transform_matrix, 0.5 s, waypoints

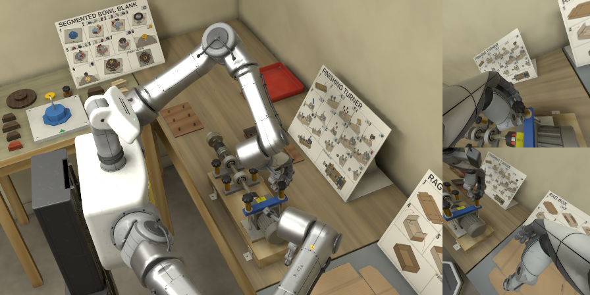R 477 -264 248, -22 12 -97, 89 43 -14, 89, tips 10 -2 134, 25 104 136, 6 104 135, -12 104 131. L 519 15 211, 0 0 -100, -83 -56 0, 23, tips 15 -30 134, 25 -69 135, 7 -69 135, -12 -46 60. Base. Camera 127 -1173 1492, 14 73 -66, 96 -26 -9
right matrix: -0.403 0.889 -0.216 0.477 0.892 0.434 0.123 -0.264 0.203 -0.143 -0.969 0.248; gripper: 0.089; thumb: 0.010 -0.002 0.134; index: 0.025 0.104 0.136; middle: 0.006 0.104 0.135; ring: -0.012 0.104 0.131
left matrix: 0.564 -0.826 -0.004 0.519 -0.826 -0.564 0.004 0.015 -0.006 0.001 -1.000 0.211; gripper: 0.023; thumb: 0.015 -0.030 0.134; index: 0.025 -0.069 0.135; middle: 0.007 -0.069 0.135; ring: -0.012 -0.046 0.060
base: 0.000 0.000 0.000

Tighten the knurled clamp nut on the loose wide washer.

right matrix: -0.403 0.889 -0.216 0.477 0.893 0.434 0.122 -0.264 0.202 -0.144 -0.969 0.247; middle: 0.006 0.105 0.135; ring: -0.012 0.105 0.131
left matrix: -0.439 -0.898 0.000 0.518 -0.898 0.439 -0.001 0.016 0.001 -0.001 -1.000 0.211; gripper: 0.008; thumb: 0.015 -0.049 0.129; index: 0.024 -0.059 0.133; middle: 0.007 -0.060 0.131
